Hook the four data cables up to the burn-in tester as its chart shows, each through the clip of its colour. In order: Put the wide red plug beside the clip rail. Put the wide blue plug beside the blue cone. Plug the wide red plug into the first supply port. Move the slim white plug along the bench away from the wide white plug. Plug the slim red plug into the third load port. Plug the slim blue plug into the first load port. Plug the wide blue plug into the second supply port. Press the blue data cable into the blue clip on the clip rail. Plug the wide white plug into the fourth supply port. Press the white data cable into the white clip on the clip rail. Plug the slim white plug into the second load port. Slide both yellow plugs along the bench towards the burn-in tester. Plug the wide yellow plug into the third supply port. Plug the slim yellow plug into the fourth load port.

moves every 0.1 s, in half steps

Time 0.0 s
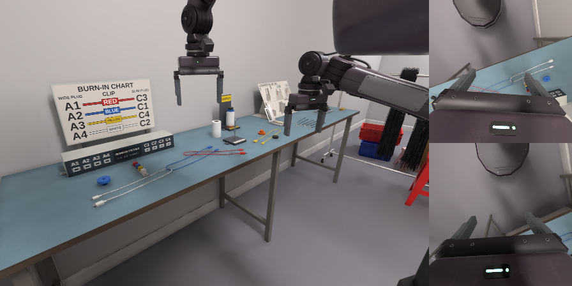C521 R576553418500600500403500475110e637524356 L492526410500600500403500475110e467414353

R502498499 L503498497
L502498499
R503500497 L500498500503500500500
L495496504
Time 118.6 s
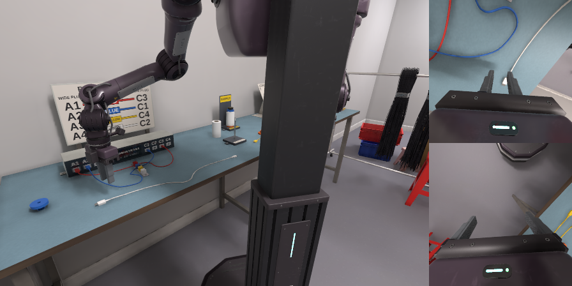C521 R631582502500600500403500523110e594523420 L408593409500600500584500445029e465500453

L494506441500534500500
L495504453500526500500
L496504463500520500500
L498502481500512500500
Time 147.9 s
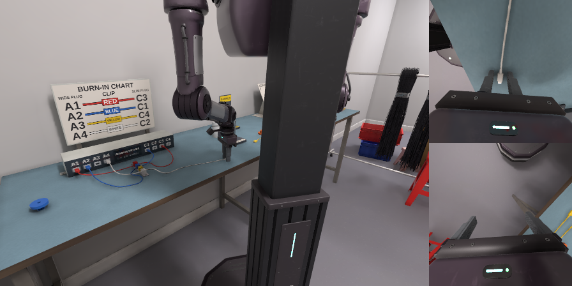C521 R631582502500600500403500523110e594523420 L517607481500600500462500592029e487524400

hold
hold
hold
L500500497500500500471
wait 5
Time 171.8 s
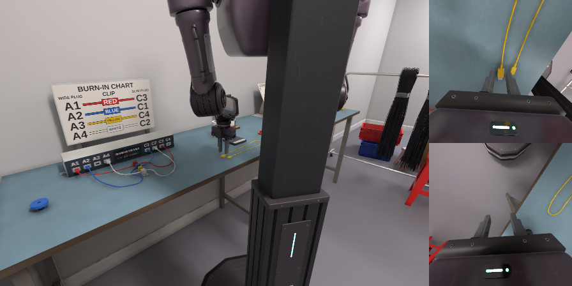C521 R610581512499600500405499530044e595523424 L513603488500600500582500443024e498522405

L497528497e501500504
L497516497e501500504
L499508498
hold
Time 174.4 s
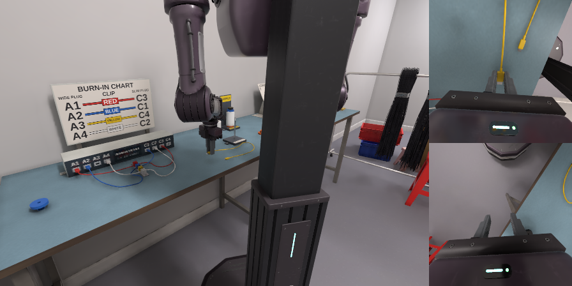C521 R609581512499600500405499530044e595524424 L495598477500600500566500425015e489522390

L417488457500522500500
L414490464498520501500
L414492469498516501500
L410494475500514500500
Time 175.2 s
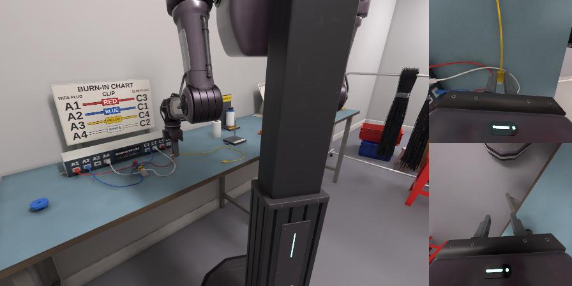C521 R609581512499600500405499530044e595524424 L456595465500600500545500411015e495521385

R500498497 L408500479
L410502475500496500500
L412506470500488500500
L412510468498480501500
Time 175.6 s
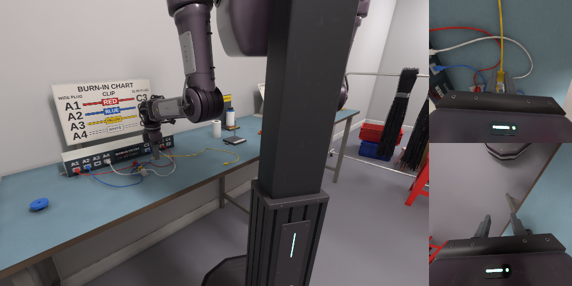C521 R609581512499600500405499530044e595524424 L436596459500600501548500412015e495522392

L414512464498474501500e470506527
L419514460501478502500e471504521
L428514458501484502500
L442512459500488500500
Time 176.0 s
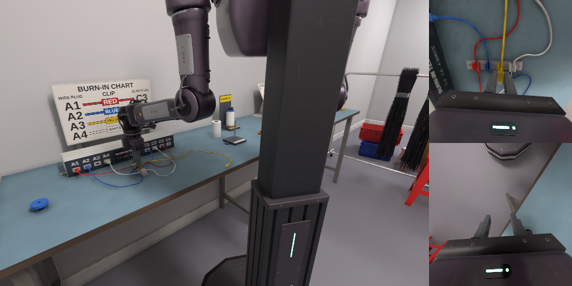C521 R609581512499600500405499530044e595524423 L419599451500600500561500421015e489523398

L453510461500492500500
L466508471500496500500
L477506478498496501500
L487502487
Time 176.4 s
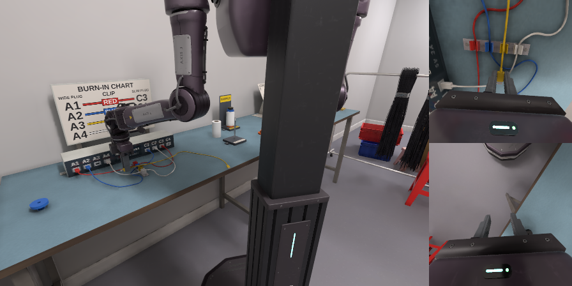C521 R609581512499600500405499530044e595524424 L410601445500600500565500424015e485524399

hold
hold
hold
hold
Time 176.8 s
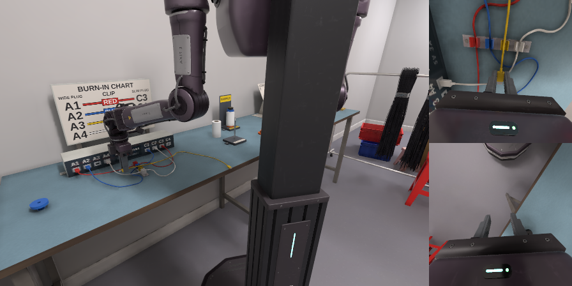C521 R609581512499600500405499530044e595524424 L410601444500600500565500424015e485524399

hold
hold
L504498499
hold
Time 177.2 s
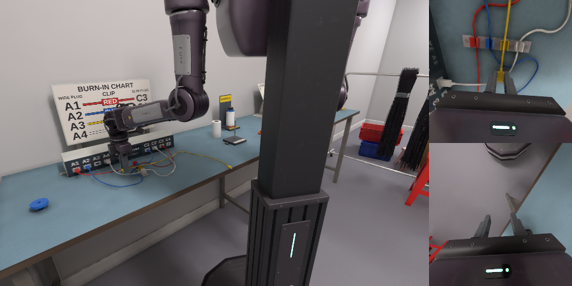C521 R609581512499600500405499530044e595524424 L410601444500600500565500424015e485524399

hold
hold
hold
L492506491
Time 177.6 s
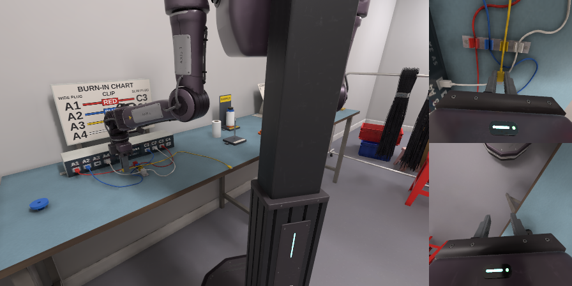C521 R609581512499600500405499530044e595524424 L410601444500600500565500424015e485523399

L483512483503502500500
L477510478
L474504477
L478500479
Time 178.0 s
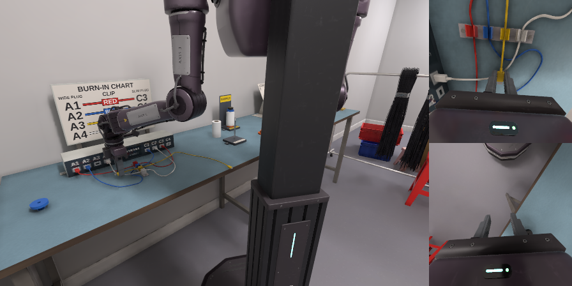C521 R609581512499600500405499530044e595524424 L406603441500600501565501424015e483523400

L482498481
hold
L499498496
hold
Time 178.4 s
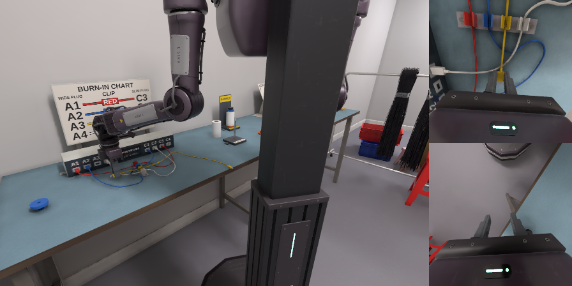C521 R609581512499600500405499530044e595524424 L403604438500600501565501424015e481523400

hold
hold
L485498484
L465498469498498501500
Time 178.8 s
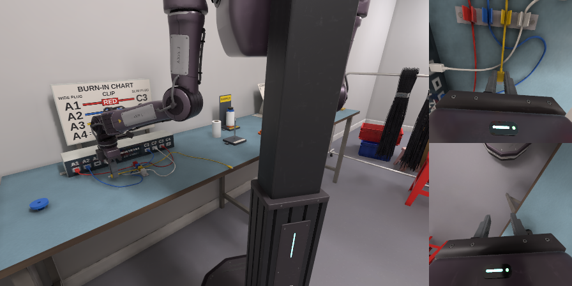C521 R609581512499600500405499530044e595524424 L401603436500600500565500424015e481523400

L452498459
L447498453500502500500
L444496450500504500500
L444496453498506501500
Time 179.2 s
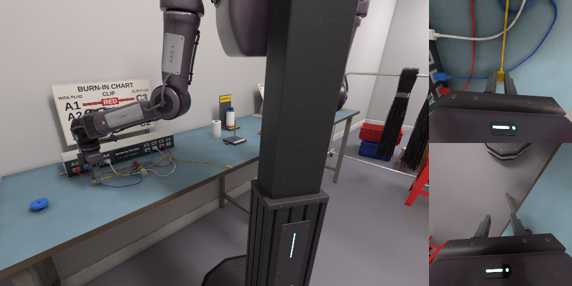C521 R609581512499600500405499530044e595524424 L389603426500600500564500423015e472522401

L444496453498508501500
L445494457500512500500
L458488483500532500500
L470482511501554502500
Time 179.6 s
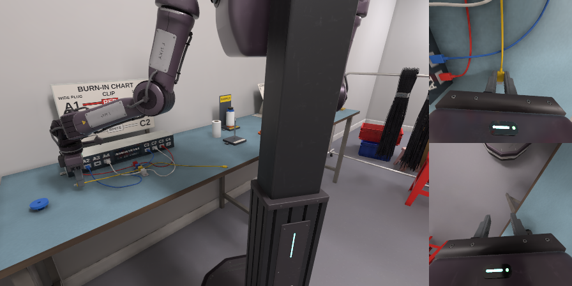C521 R609581512499600500405499530044e595524424 L378602420500600500548500412015e462519400

L483480529501566502500
L491480540500568500500
L498480545500568500500e467486501
L502484547500570500500
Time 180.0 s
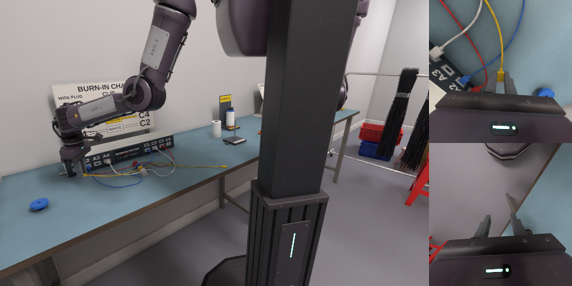C521 R609581512499600500405499530044e595523424 L376598429499600500497500400015e455517399

L510488551500570500500
L518492555502568499500
L524494558502568499500
L526498561500568500500
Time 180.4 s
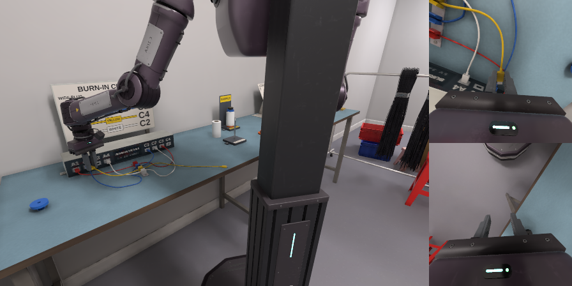C521 R609581512499600500405500530044e595523424 L379597442500600500447500415015e451515400

L518506555500558500500
L506514546502544499500
L496516534502526499500
L493514521501512502500
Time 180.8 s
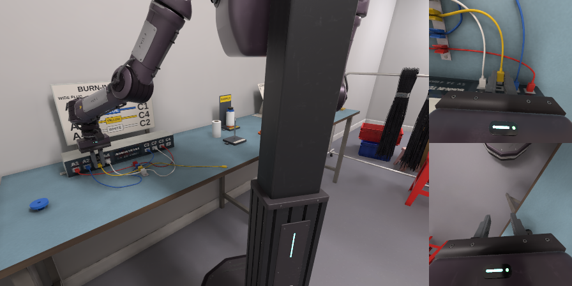C521 R609581512499600500405500530044e595523424 L380601451500600500425500434015e445511405

L496508508
hold
L503496497500500500500
hold
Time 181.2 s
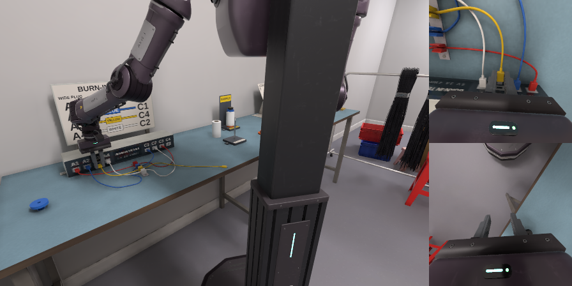C521 R609581512499600500405499530044e595523423 L380601452500600501424500435015e444511406

hold
hold
L497498505
L492498509
L492498509
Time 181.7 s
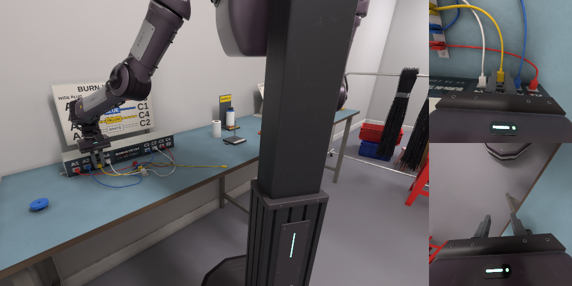C521 R609581512499600500405499530044e595523423 L378601453500600500424500435015e443510408

L495498509
L493498511
L492498512
L490498513503500503500
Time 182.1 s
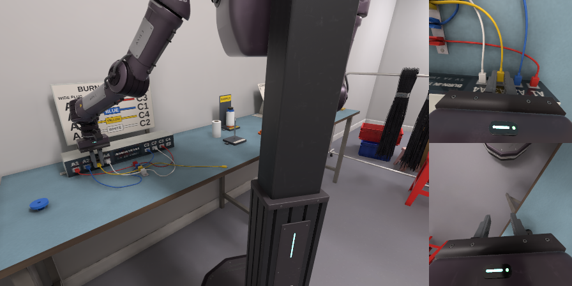C521 R609581512499600500405499530044e595523424 L377601455500600500424500435015e441508410

L487498516
L484498518505500503500
L483498521507500505500
L487498516
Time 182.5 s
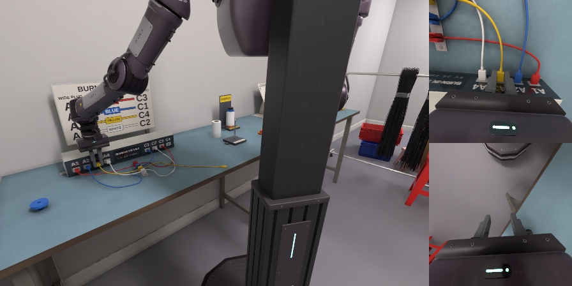C521 R610581512499600500405499530044e595523424 L376602456500600500424500435015e440507412

hold
hold
hold
L493498508504498502500
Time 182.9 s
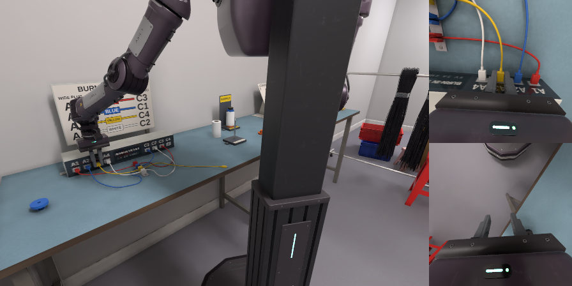C521 R610581511499600500405499530044e595523424 L376602456499600500424500435015e440507412

L500498500503498500500
L503498497500500500500
L505498496
hold
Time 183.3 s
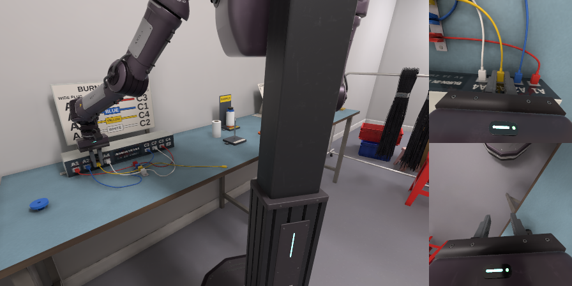C521 R609581512499600500405500530044e595523424 L376601456500600500424500435015e440508411

R503500497500500500500 L506498498
hold
hold
L505498496499500498514
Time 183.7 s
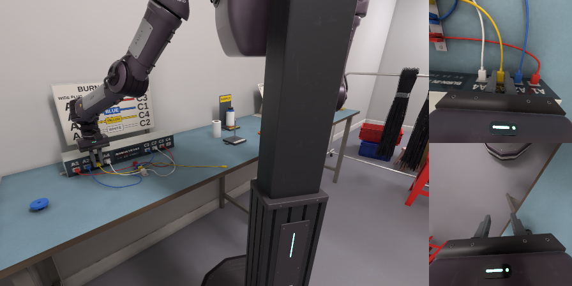C521 R609581512500600500405500530044e595523424 L376602456499600500424500435015e441508410

hold
hold
hold
hold
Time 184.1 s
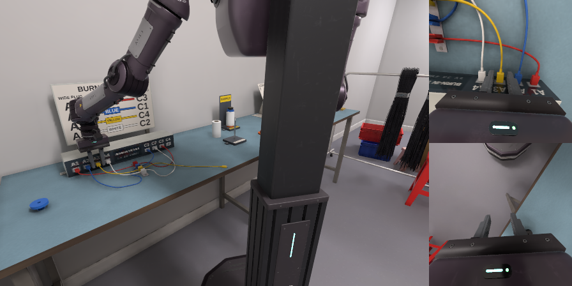C521 R609581512500600500405500530044e595523424 L376602455500600500424500435029e441508410

hold
L503494500
L508476501500502500500
L518458501502508499500
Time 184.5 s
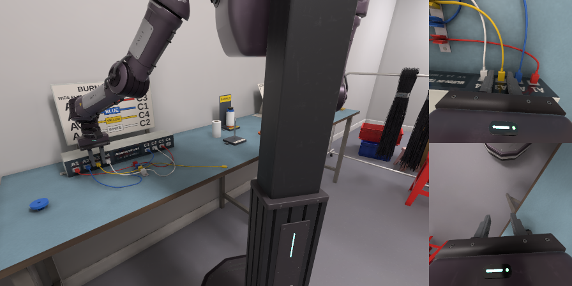C521 R609581512500600500405500530044e595523424 L377600456500600500424500435029e442508410

L546456499502522499500
L578466499500538500500
L598482501499548498500
L605494503499552498500
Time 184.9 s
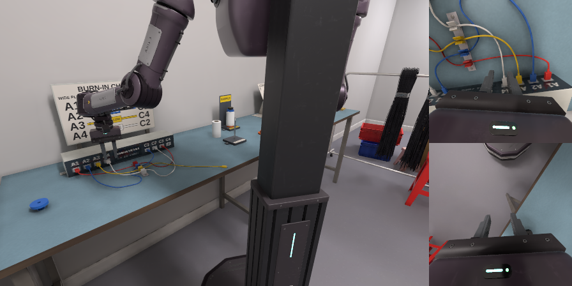C521 R609581512500600500405500530044e595523424 L394592456500600500408500461029e452515403

L607500502500552500500
L607502502500552500500
L608502503499554498500
L608502503499554498500
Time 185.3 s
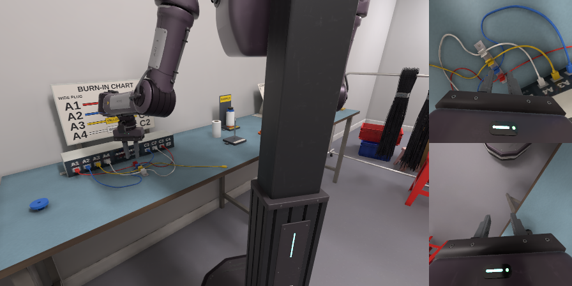C521 R609581512500600500405500530044e595523424 L417593457500600499400500500029e462519395

L605502503502552499500
L605502503502552499500
L605502503499552498500
L607502502499552498500
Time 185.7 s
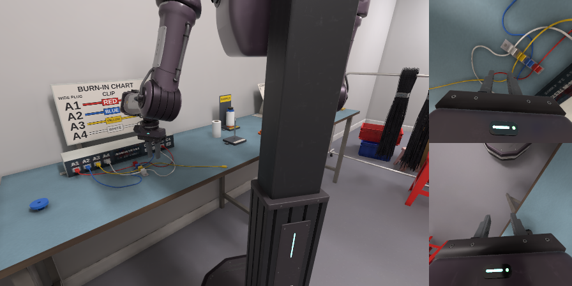C521 R609581512500600500405500530044e595523424 L440593458500600499408500539029e468520387

L605502503500552500500
L605500503502552499500
L604500501500552497500
L602502503499552498500
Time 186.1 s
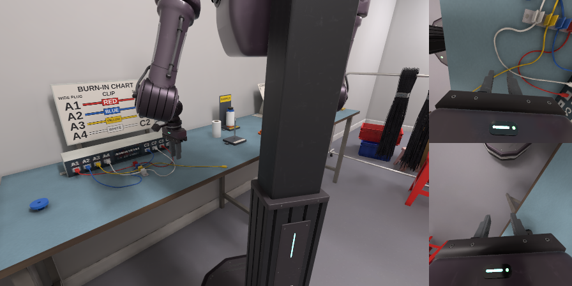C521 R609581512500600500405500530044e595523424 L460594459500600499427500569029e468518381

L603502504500552500500
L603500504500552500500
L605500503502552499500
R500498497 L602502503502552499500
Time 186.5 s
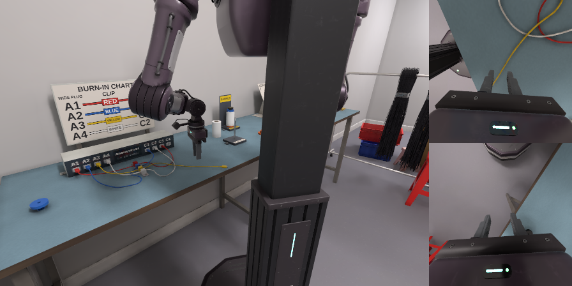C521 R609581512500600500405500530044e595523424 L486594460499600499465500594029e464518383

R500498497 L598502501500550500500
L589500503500546500500
L579500503500540497500
L567500500500532497500
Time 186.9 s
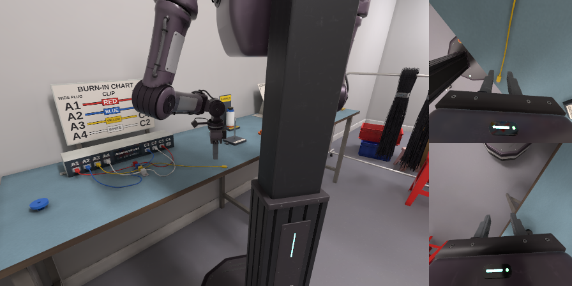C521 R609581512500600500405500530044e595523424 L505595461499600499498500600029e463519391

L553500499500526500500
L538500500500520500500
L523498500
L507498499502504499500
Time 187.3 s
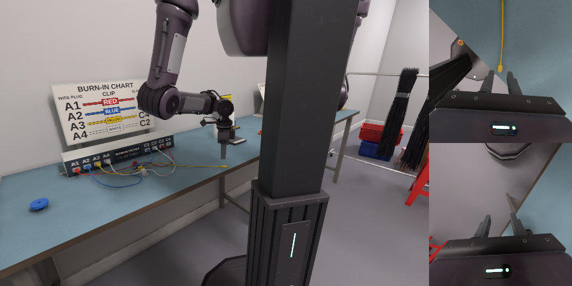C521 R610581512499600500405500530044e595523424 L512594461499600500509501600029e465520396

L500500497
L497500497500500500500
hold
hold
hold
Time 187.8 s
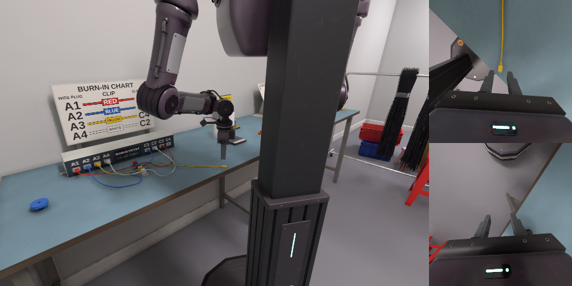C521 R609581512499600500405500530044e595523424 L512595461499600500510500600029e464520396

hold
hold
L499500498
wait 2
L500520500
L499540498500500497500
L497544500
